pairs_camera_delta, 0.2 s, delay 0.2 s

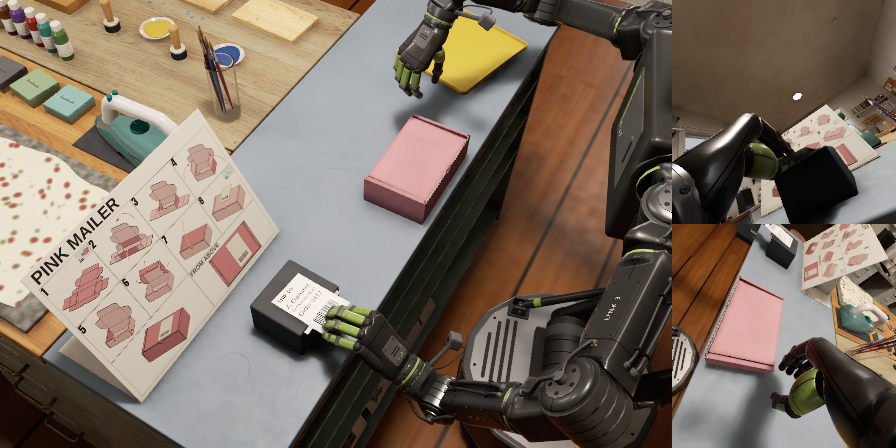R 190 -293 1440, 15 51 85, -76 61 -23, 35, tips 15 22 124, 21 71 125, 4 72 125, -13 72 122, -27 75 109. L 0 156 1154, -81 -25 53, 23 70 68, 0, tips 15 -41 124, 22 -51 126, 4 -53 125, -12 -49 121, -27 -49 110. Base. Camera 1955, -1 -61 -79

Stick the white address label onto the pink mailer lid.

R: position x=+1 y=+0 z=-1 rotation rx=+0.0 ry=-0.1 rz=+0.1 thumb thumb_x=+0 thumb_y=+0 thumb_z=+0 index index_x=+0 index_y=+0 index_z=+0 middle middle_x=+0 middle_y=+0 middle_z=+0 ring ring_x=+0 ring_y=+0 ring_z=+0 little little_x=+0 little_y=+0 little_z=+0 | L: position x=+42 y=-21 z=-63 rotation rx=-1.0 ry=+1.5 rz=-0.8 thumb thumb_x=+2 thumb_y=-17 thumb_z=-7 index index_x=-2 index_y=+12 index_z=-5 middle middle_x=+1 middle_y=+4 middle_z=-2 ring ring_x=+0 ring_y=+1 ring_z=+0 little little_x=+0 little_y=+0 little_z=+0 | base forward=+0 left=+0 turn_left=+0.0
